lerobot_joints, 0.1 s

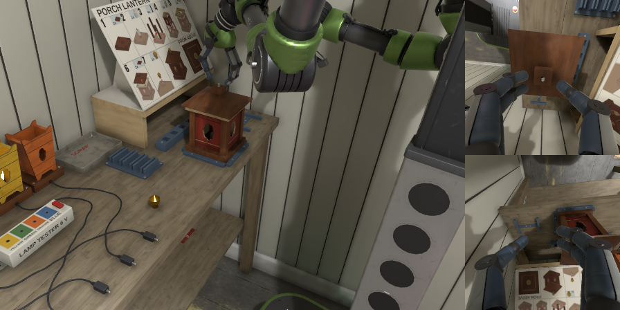R joints -2 -30 127 -39 -76 -87, 357 -273 216, 34 5 -94, -15 99 0, 46, tips 0 -32 146, 12 31 146, -12 31 147. L joints -46 18 87 -31 -81 -128, 487 -121 241, -2 0 -100, 99 14 -2, 45, tips 0 31 145, 12 -31 147, -12 -30 147. Torso joints 843. Base. Camera -115 742 668, 44 -71 -55, -83 -56 6
{"right_j1.pos": -2.0, "right_j2.pos": -29.9, "right_j3.pos": 127.1, "right_j4.pos": -38.7, "right_j5.pos": -76.1, "right_j6.pos": -86.6, "right_grip.pos": 36, "right_thumb_x.pos": 0.0, "right_thumb_y.pos": -31.9, "right_thumb_z.pos": 145.7, "right_index_x.pos": 11.5, "right_index_y.pos": 30.8, "right_index_z.pos": 146.5, "right_middle_x.pos": -11.5, "right_middle_y.pos": 30.8, "right_middle_z.pos": 146.6, "left_j1.pos": -45.9, "left_j2.pos": 17.5, "left_j3.pos": 86.7, "left_j4.pos": -31.1, "left_j5.pos": -80.6, "left_j6.pos": -127.6, "left_grip.pos": 35, "left_thumb_x.pos": 0.0, "left_thumb_y.pos": 31.3, "left_thumb_z.pos": 145.0, "left_index_x.pos": 11.5, "left_index_y.pos": -30.5, "left_index_z.pos": 146.7, "left_middle_x.pos": -11.5, "left_middle_y.pos": -30.5, "left_middle_z.pos": 146.6, "t1.pos": 843.1, "forward.pos": 0.0, "left.pos": 0.0, "turn_left.pos": 0.0}

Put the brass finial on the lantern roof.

{"right_j1.pos": -2.0, "right_j2.pos": -29.8, "right_j3.pos": 127.1, "right_j4.pos": -38.7, "right_j5.pos": -76.1, "right_j6.pos": -86.6, "right_grip.pos": 36, "right_thumb_x.pos": 0.0, "right_thumb_y.pos": -31.8, "right_thumb_z.pos": 145.7, "right_index_x.pos": 11.5, "right_index_y.pos": 30.3, "right_index_z.pos": 146.4, "right_middle_x.pos": -11.5, "right_middle_y.pos": 30.4, "right_middle_z.pos": 146.5, "left_j1.pos": -45.9, "left_j2.pos": 17.8, "left_j3.pos": 87.4, "left_j4.pos": -31.0, "left_j5.pos": -81.7, "left_j6.pos": -128.2, "left_grip.pos": 36, "left_thumb_x.pos": 0.0, "left_thumb_y.pos": 31.5, "left_thumb_z.pos": 145.0, "left_index_x.pos": 11.5, "left_index_y.pos": -30.6, "left_index_z.pos": 146.6, "left_middle_x.pos": -11.5, "left_middle_y.pos": -30.5, "left_middle_z.pos": 146.6, "t1.pos": 843.0, "forward.pos": -0.1, "left.pos": -0.1, "turn_left.pos": 0.0}
